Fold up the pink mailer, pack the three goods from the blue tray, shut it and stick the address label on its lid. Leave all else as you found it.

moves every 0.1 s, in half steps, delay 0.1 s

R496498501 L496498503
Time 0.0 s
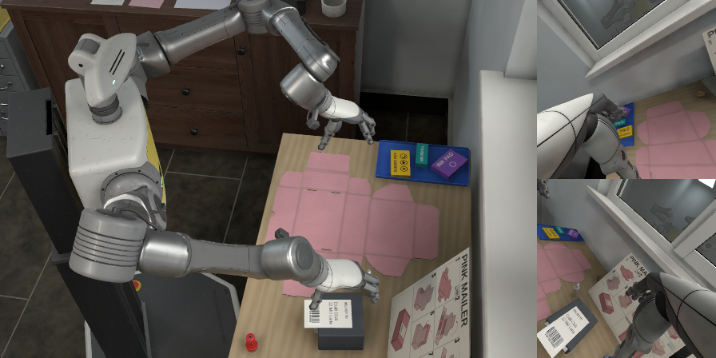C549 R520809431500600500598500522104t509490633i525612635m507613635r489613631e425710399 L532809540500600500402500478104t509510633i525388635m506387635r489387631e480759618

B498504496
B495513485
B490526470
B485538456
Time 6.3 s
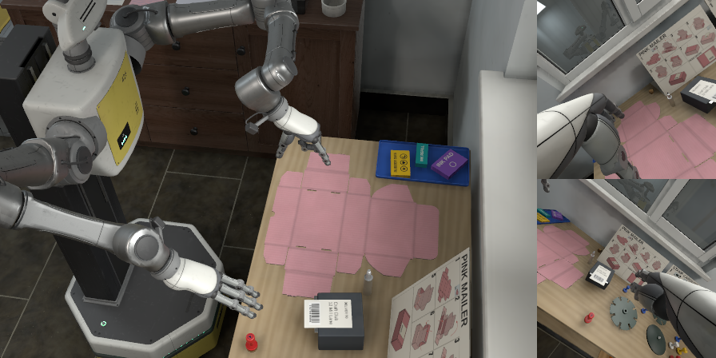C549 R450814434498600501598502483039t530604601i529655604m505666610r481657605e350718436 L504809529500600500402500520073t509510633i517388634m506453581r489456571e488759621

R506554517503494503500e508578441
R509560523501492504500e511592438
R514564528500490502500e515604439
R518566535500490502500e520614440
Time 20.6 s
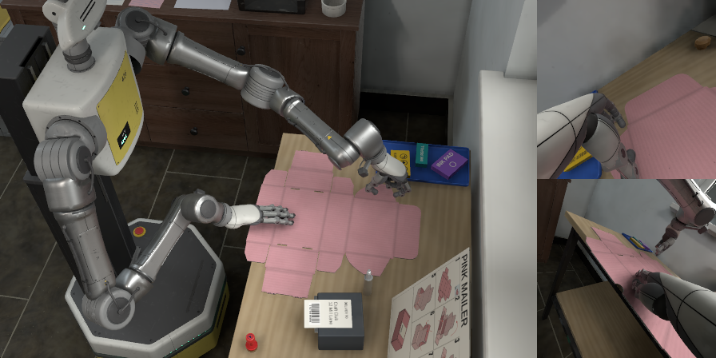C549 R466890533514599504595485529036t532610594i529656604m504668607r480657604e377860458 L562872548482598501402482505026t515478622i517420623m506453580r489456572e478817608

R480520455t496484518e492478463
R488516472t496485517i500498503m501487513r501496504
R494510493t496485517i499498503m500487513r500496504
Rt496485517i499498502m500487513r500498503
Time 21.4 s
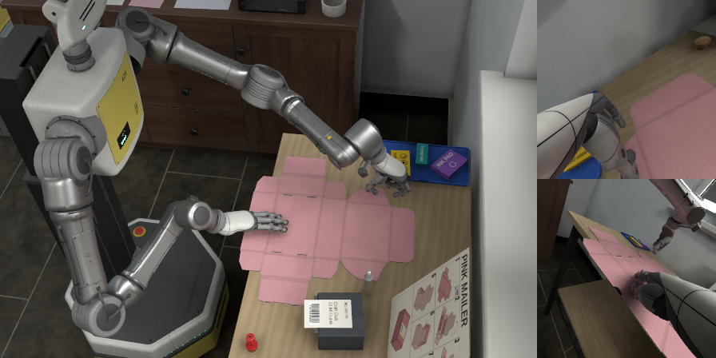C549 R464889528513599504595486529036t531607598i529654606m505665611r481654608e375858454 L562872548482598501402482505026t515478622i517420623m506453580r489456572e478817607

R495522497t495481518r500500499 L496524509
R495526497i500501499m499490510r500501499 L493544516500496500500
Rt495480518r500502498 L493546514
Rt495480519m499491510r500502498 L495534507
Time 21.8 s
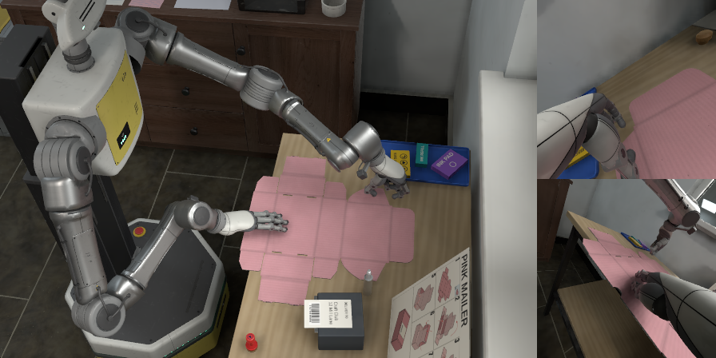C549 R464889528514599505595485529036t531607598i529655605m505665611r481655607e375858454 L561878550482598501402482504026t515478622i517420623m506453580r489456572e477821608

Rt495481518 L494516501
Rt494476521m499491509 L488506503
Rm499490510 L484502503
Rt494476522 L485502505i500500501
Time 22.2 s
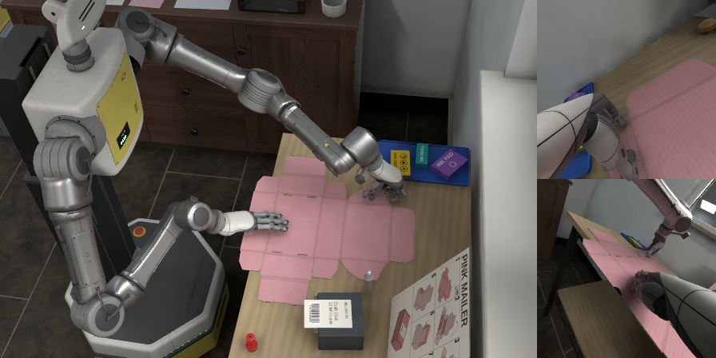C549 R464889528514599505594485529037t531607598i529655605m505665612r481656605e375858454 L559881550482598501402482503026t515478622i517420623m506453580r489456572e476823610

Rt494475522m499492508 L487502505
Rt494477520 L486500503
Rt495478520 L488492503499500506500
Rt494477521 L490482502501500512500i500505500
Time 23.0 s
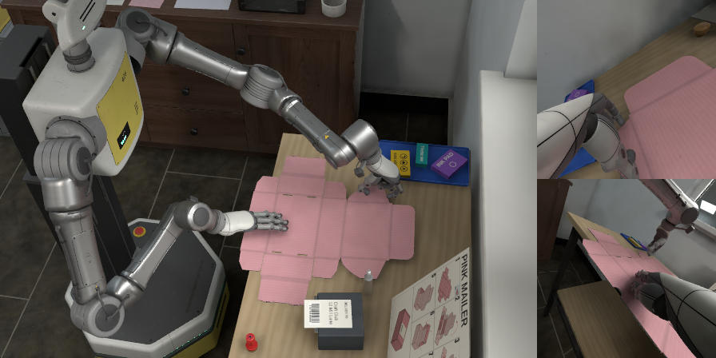C549 R464889528514599505594485529037t531606599i529655605m505665612r481656605e374858454 L556874551472596501404472503030t515479622i515412625m506453580r489456572e479818610

Rm499494506 L477446505493502526500i502516497
Rm499494506 L466442505488502527500i502518496
Rt494478520 L455448510485502526500i503521495
L444454508484504522500i503524495
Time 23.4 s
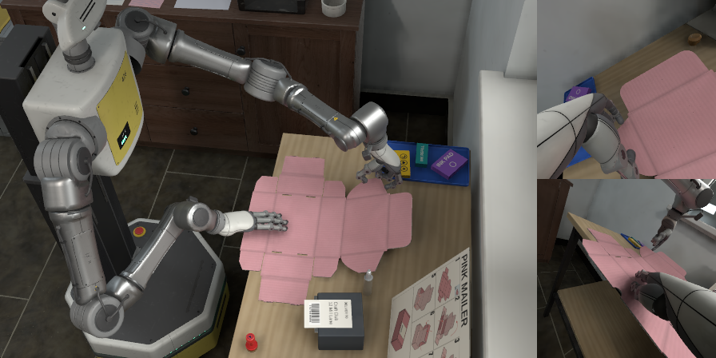C549 R463889528514599506594485530037t531606599i529655605m505664612r481656605e374858454 L552861552458591495409458505031t515479622i515409625m506453580r489456572e481813613

Rm499495505 L436464508486504511500i503523495
Rt494477521 L428476508489502505500i502516498
L424484508489500496500
Rt494476521 L432484515490498490500i498492503
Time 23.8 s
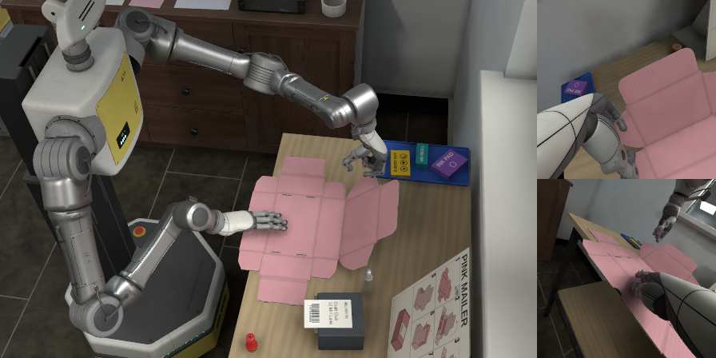C549 R463889528514599506594484529037t531606599i529655605m504664611r481656605e374858454 L539854554454588488411455510019t515479622i519433619m507453580r489456572e478822626

L437492514491498488500i498488504e471544555
Rt494477521m499495505 L447496510495498487500i498488503
Rt494476521 L455502508497498488500
Rt494476521m500496504 L466504505498498490500
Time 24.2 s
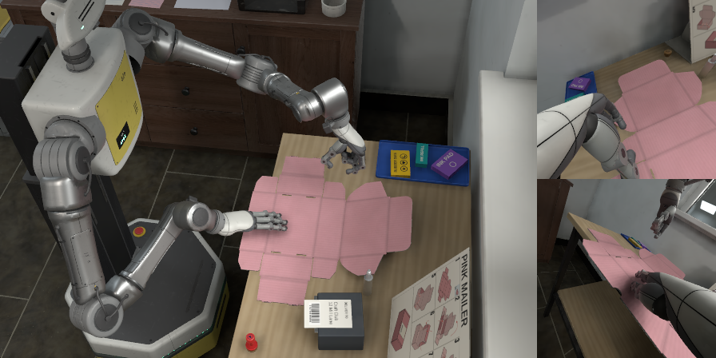C549 R463889528514599506594485530037t531606599i529655605m504664612r481656605e374858454 L527852556464592482407466510025t515479622i517421623m506453580r489456572e472830636

L506498499499498494500
L548490494500502498500
L572488501499508496500
Rm500497504 L573488517498516492500
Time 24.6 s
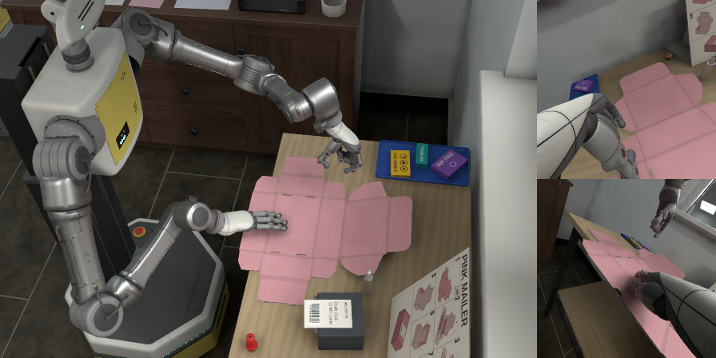C549 R463889528514599506594485529037t531606600i529655605m504664612r481656605e374858454 L529852556468593481405470510026t515479622i517420623m506453580r489456572e472830635

L558490539497524488500
Rt494477521m500498503 L541494555497530484500
Rt494477520m500499502 L528498561497532484500
Rt495478520 L523502560495532485500
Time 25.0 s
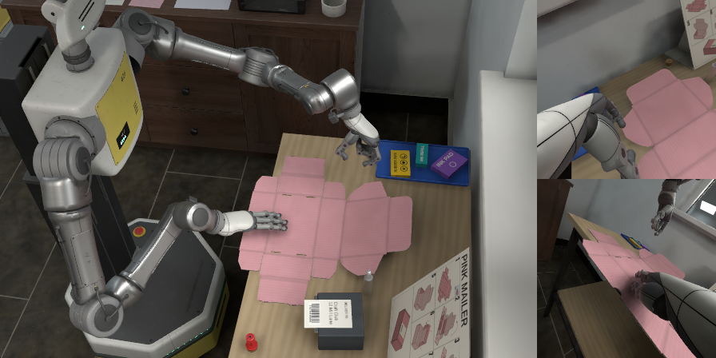C549 R463889528515599506594484530037t531606599i529655605m504664612r481656605e374858454 L542850563472595485406477526026t515479622i517420623m506453580r489456572e475824639

Rm500496504 L520506555495532485500
Rm500494506 L519510549497532484500
Rm500495505 L515516542497534484500
Rt494477521m500498502 L510522535495534485500
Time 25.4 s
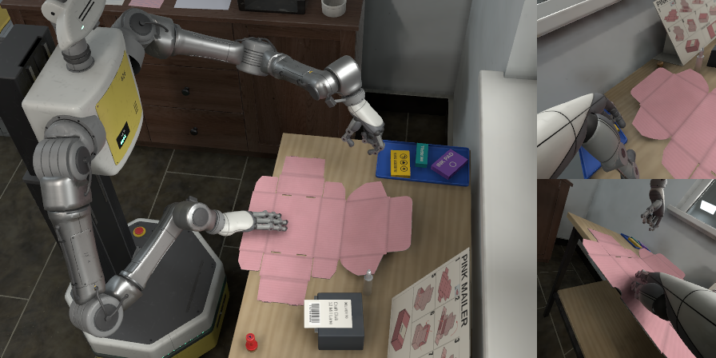C549 R463889528514599505594485529037t531606599i529655605m505665612r481656605e374858454 L547852575481597488414489550026t515479622i517420623m506453580r489456572e472824652

Rm500499500 L509524531495532485500
Rt494476521 L506526529497532484500
Rt494476522 L508526527497532484500
L506528527497532484500
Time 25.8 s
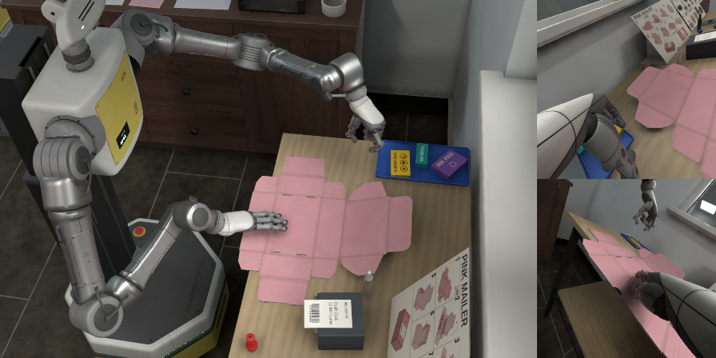C549 R463889528514599506594485529037t531606599i529655605m505665610r481656605e374858454 L549857582489599489428500570026t515479622i517420623m506453580r489456572e469825658

Rt494475522m500498502 L506528527497532486500
Rt494477521 L506528527495532487500
Rt494478521m500498503 L506530525495534485500
Rt494475522m500498503 L506530527497534484500
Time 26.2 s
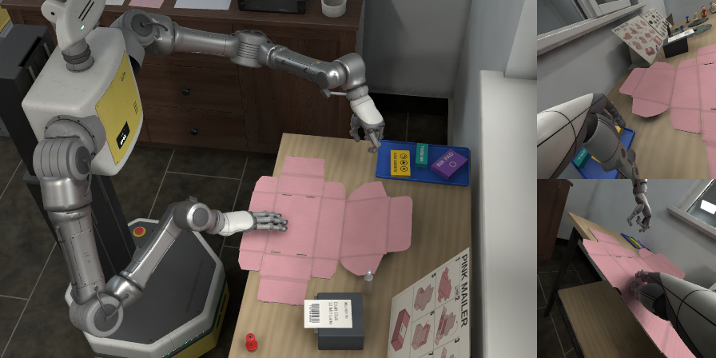C549 R463889528514599506594485529037t531606599i529655605m505665610r481656605e374858454 L550863587497599488447509584026t515479622i517420623m506453580r489456572e467826661

Rm500498502 L506528527497532484500
Rm500499501 L506524525497530486500
L503516516498520492500
Rt494474522m500499501
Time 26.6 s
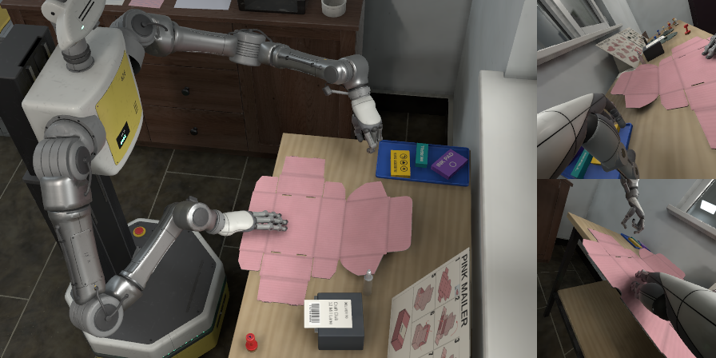C549 R463889528514599506594485529037t531606599i529655605m505665611r481656605e374858454 L552868592504599485468515594026t515479622i517420623m506453580r489456572e466825662

Rm500500501
hold
Rt494477521
Rt495478520m500500499
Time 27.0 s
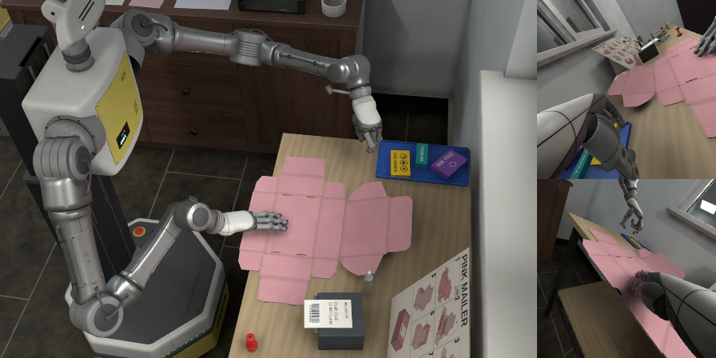C549 R463889528514599506594485529038t531606599i529655605m505666611r481656605e374858454 L552868593504599485470516594026t515479622i517420623m506453580r489456572e467825662

L502502500
Rt494477521m500500499 L504504499
Rm500499501
Rt494476522
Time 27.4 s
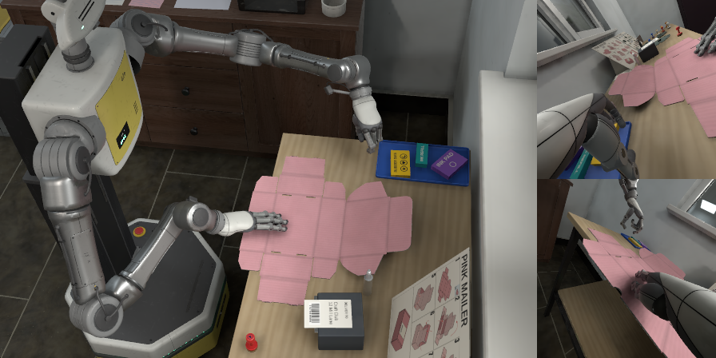C549 R463889528514599506594485529037t531607598i529655605m505666609r481656605e374858454 L552869592504599485469516594026t515479622i517420623m506453580r489456572e467825661

hold
hold
L504500483503486503500
L506500464506472507500
Rt494476522 L508498453508466507500
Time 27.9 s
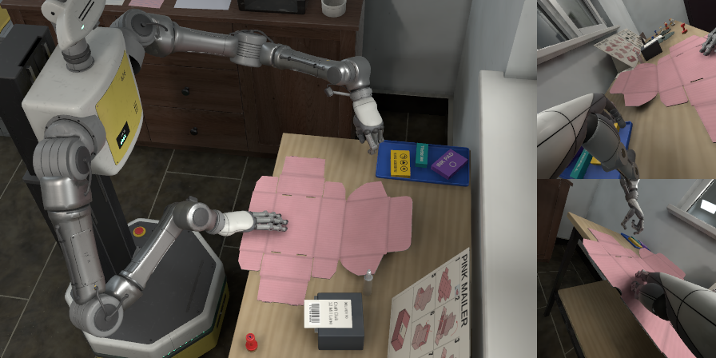C549 R463889528514599506594485529038t531606598i529655605m505666610r481656605e374858454 L553869589503599487460513591026t515479622i517420623m506453580r489456572e467826660

Rt494475522 L510498453506464507500
L511498455506464507500
Rt494474523 L511498455506464507500
L509498455508464507500
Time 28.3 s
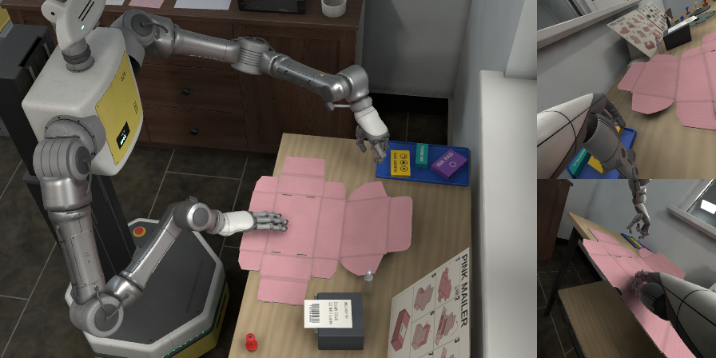C549 R463889528514599506594485529037t531607599i529655605m505666610r481656605e374858454 L555868580500600492438506578026t515479622i517420623m506453580r489456572e469828653

Rt494475522 L509498455508464507500
Rm500499501 L509498455506466507500
L511498457506466507500
Rt494476522 L511500457508464508500
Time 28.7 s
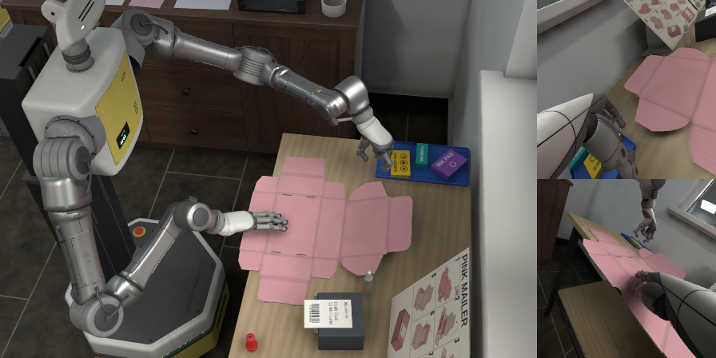C549 R463889528514599506594485529037t531607599i529655605m505666610r481656605e374858454 L557868571496600496420499560026t515479622i517420623m506453580r489456572e471829642

Rm500499502 L509500457508464508500
L509498455508464507500
Rm500499502 L511500457506466507500
Rt494476522m500500501 L511498457506466507500
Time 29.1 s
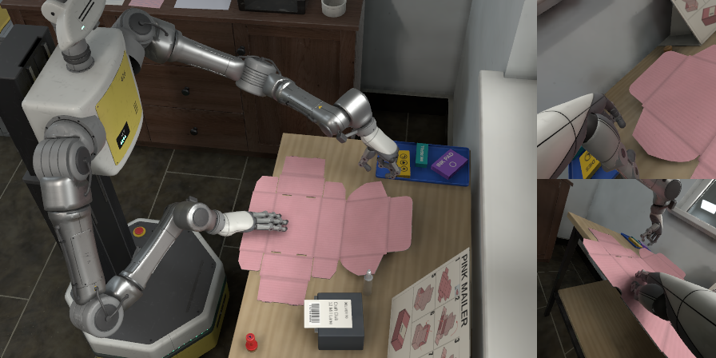C549 R463889528514599505594485529038t531606598i529655605m505666610r481656605e374858454 L559868562490600499408491537026t515479622i517420623m506453580r489456572e474828629

Rt495478521m500501500 L509500457508466508500
Rm500500501 L509500457508464508500
Rt494477522m500499501 L511502459508466507500
Rt494476522m500499500 L507514468505472505500
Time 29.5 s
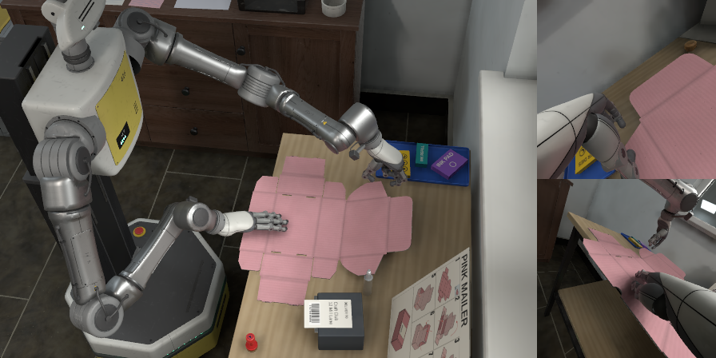C549 R463889528514599505594485529038t531607598i529655605m505667610r481656605e374858454 L561868553484599500402484513026t515479622i517420623m506453580r489456572e476823613

Rt494475522m500498502 L501530477505480503500
Rt494477522m500498502 L498548490502490502500
Rt493472525m500499500 L495556497e491510488
Rt495480521m500498501 L497550503
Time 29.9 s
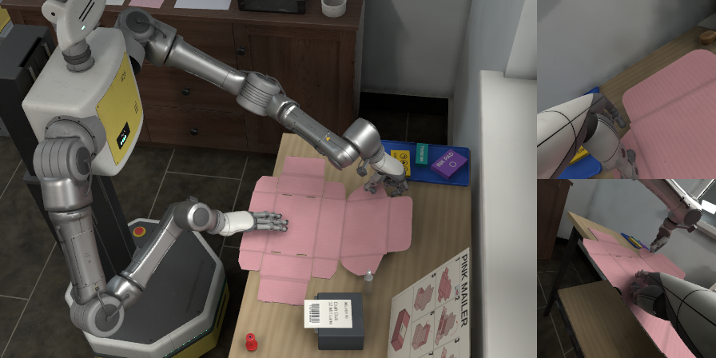C549 R463889528514599505594485529040t531604598i529655605m505666611r481656605e374858454 L561877550482598501402482503026t515479622i517420623m506453580r489456572e475823606

Rt495482520m500499501 L497534503
Rt496484518m500500499 L492518502
Rt496485517m500500499 L488508503
Rt496485516m500500498 L484504503
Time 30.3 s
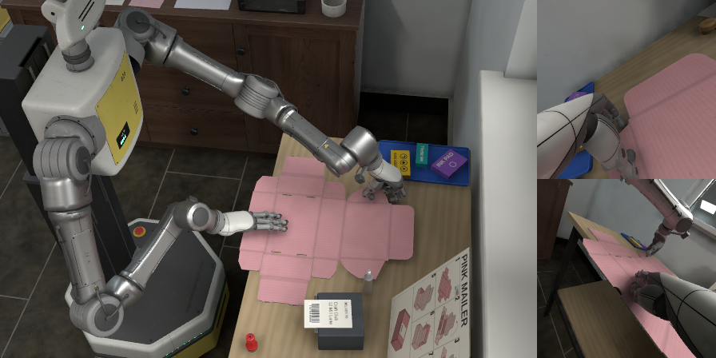C549 R463889528514599505594485529039t531605598i529655605m505666610r481656605e374858454 L559881550483598501402483503025t515478622i517420623m506453580r489456572e474825606

Rt495482519m500500498 L483504506t500501500i500499501
Rt496487515m500500499 L482504504
Rt497488515m500501496 L483504506
Rt497490513 L489496505501500506500i500502501
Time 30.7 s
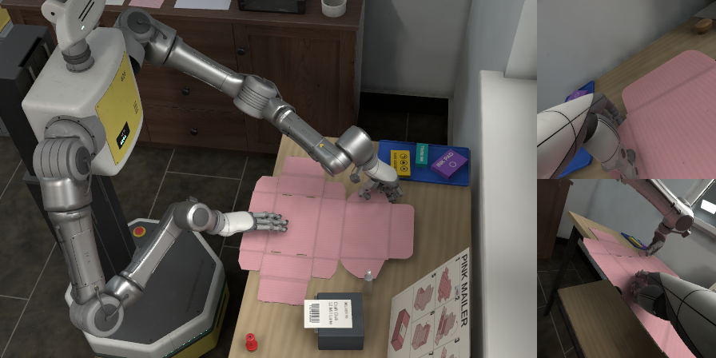C549 R463890528514599505594485529039t531606596i529655605m505668608r481656605e374858454 L556880551483599500402483503027t515478622i517417623m506453580r489456572e472828609

Rt497490513m500502495 L493484504501500512500t500498500i500503500r500500499
Rt497488514m500502495 L496470501500500516500t500495500i500505499m500500497r500500497
Rt497489514m500499502 L495460503500500518500t500500501i500500499m500499500r500500499
Rt497489514i500499501m500495508 L493454506500500520500t500502500i500499500m500500501r500500501
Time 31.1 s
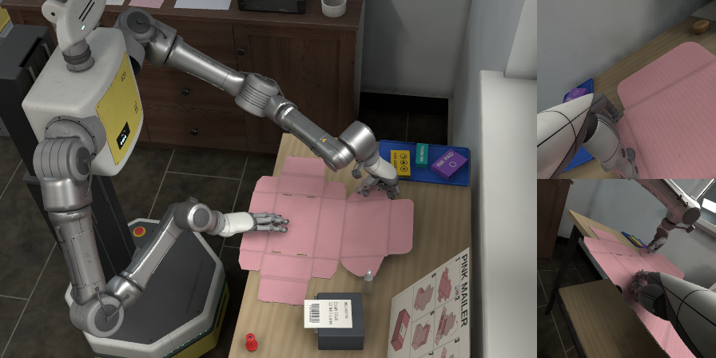C549 R463890528513599505595486529039t532608595i529656604m505669603r481658604e374858454 L555875551473596501404473503022t515476622i517421623m506453579r489456570e475824608

Rt497490513m500494509 L489448506499500523500
Rt497491512m500496506r499498502 L483444508493500526500
Rt498492511 L474444510489502525500
Rm500498503r499498502 L466444512484502522500
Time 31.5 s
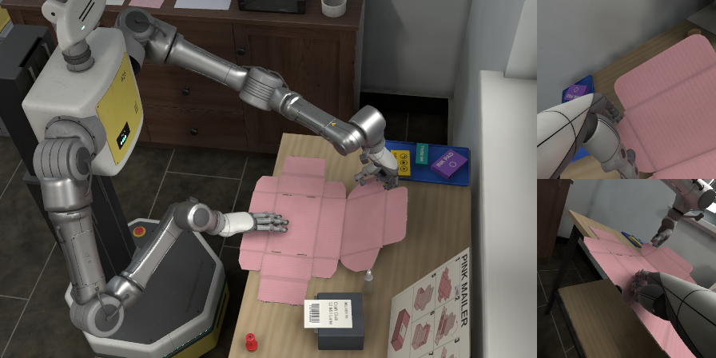C549 R463890528513599505595486529038t532608595i529655604m505668607r481657604e374858454 L551864552457590497410458505026t515479622i517419624m506453581r489456571e478818608

Rt498493510m499497504 L458448513483502516500
Rt498494508i500498502m499496505r499498503 L450458513485500507500e492528549
Rt499495507m499495506 L441466513489500498500i500502500
Rt499496506m499494507 L436476514490498492500
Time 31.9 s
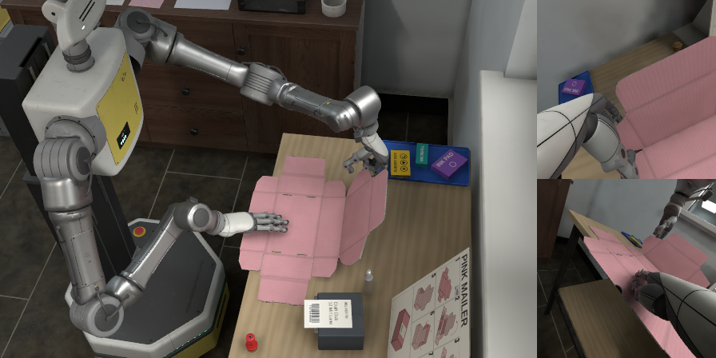C549 R463890528514599505595486529037t532608594i529655604m505669606r481657604e374858454 L542856554452587489412453510027t515479622i517418624m506453581r489456572e477821614

Rm499494508 L432484515489498488500i500503500
Rt499497505m499493508 L437494514493498487500
L445500510495498487500
Rm499494507 L452504506497496488500i500503499
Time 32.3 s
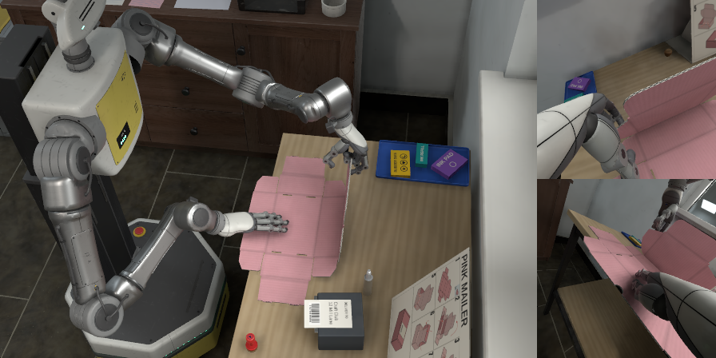C549 R463890528514599504595485529036t532609594i529655604m505668607r481657605e374858454 L528852556463591482407464511026t515479622i516419624m506453581r489456572e469836627

Rm499492509 L466504505500498490500
Rt499497504i500498503m499491510 L508498498501500494500i500503499
Rt499497505r499497502 L550492495
Rt499497504 L570488503499508496500i500503500
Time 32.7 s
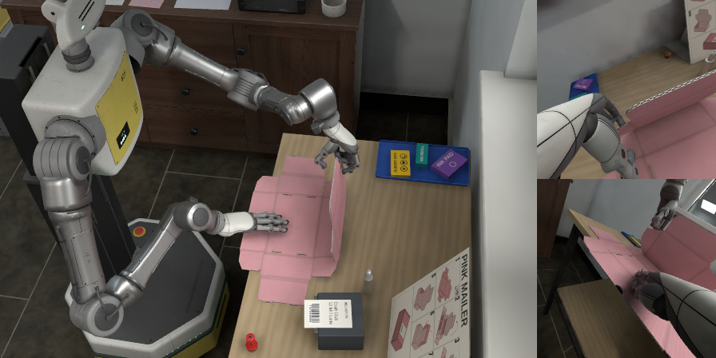C549 R463890528514599504595485529036t532609594i529655605m505668607r481657605e374858454 L529852556468593482405469510026t515479622i517420623m506453581r489456572e468837627

Rt499497504i500498502m499490511 L572488519498516492500
Rt499496505i500499501r500497503 L558490539495524489500
Rt499497504m499489511r500499502 L540492553495528485500
Ri500498502m499489512 L530498561494532483500i500499500
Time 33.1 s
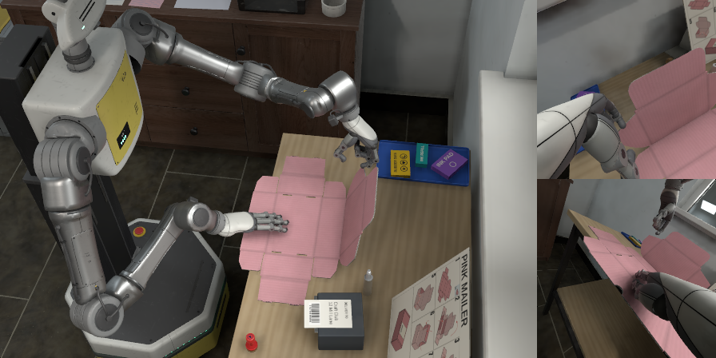C549 R463890528514599504594485529036t532609594i529655604m505668608r481656605e374858454 L541851563472595485406476525025t515479622i517422623m506453581r489456572e471831632

Rm499488512r500498503 L526500562497532484500i500498500
L520504555497532484500
Rm499487513 L517510548497532484500
L513516540495534485500
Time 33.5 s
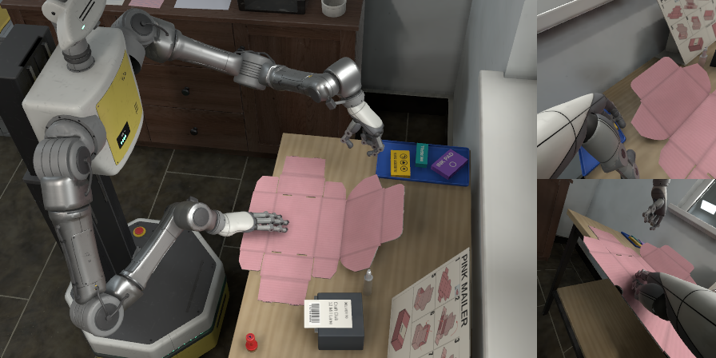C549 R463890528514599504594485529036t532609595i529655605m505667608r481656605e374858454 L546851573479597488412486545026t515479622i517420624m506453581r489456572e470831641

Rm499487513 L510518537495534485500
Rt499498503m499487514 L507522533497532484500
Rm499486514r500498502 L506524529497532484500
L506528527495532485500
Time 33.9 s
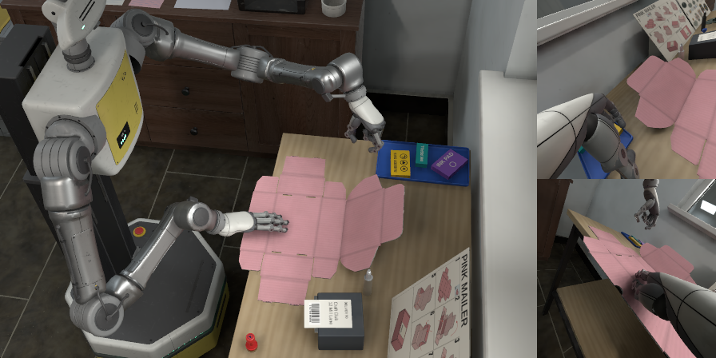C549 R463890528515599504594485529036t532609595i529655605m505667608r481656606e374858454 L548856581488599489426498567026t515479622i517420624m506453581r489456572e467832651

Ri500499501m499486514 L506528527495532485500
Rm499485514 L506528527497532484500
Rt500499502m499485515r500499501 L504528528497532486500
L504528526497532486500
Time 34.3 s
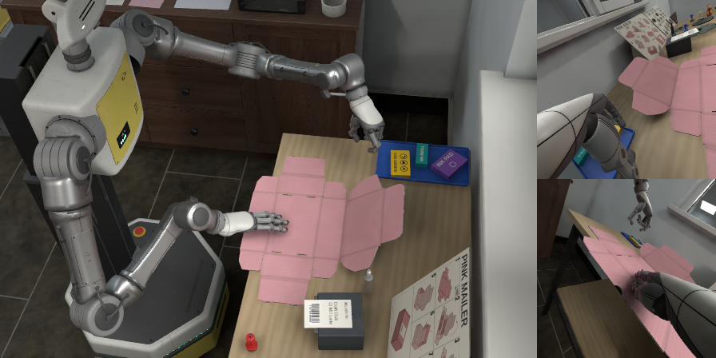C549 R464890528515599504594485529035t532609595i529654605m505667608r481656606e374858454 L550862587496599488444507583026t515479622i517420624m506453581r489456572e465832655

L506526525497532484500
Rm499484516 L506526527497534484500
Rt499497504r500499501 L506526525495532487500
Ri500500501 L503516516496520491500
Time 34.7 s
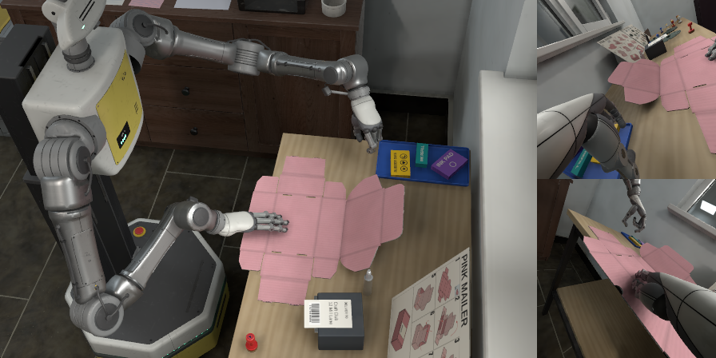C549 R464890528515599504594485529035t532609595i529654605m505667608r481656605e374858454 L551867592503599486463514592026t515479622i517420624m506453581r489456572e464831657

Rt499496505
Rm499483516
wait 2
Rt499497504m500483516
Ri500500499 L498500498
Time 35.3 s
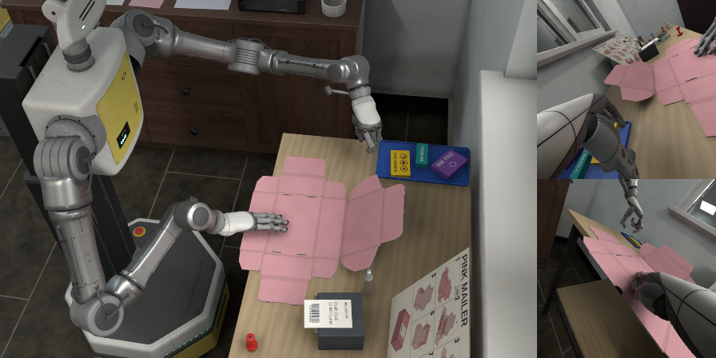C549 R464890528515599504594485529036t532609595i529655605m505666609r481656606e374858454 L552869593505599485469516594026t515479622i517420624m506453581r489456572e465831658

Ri500500499m500482516
Ri500501498
Ri500500499 L498498500
Ri500500501m500482517
Ri500500501
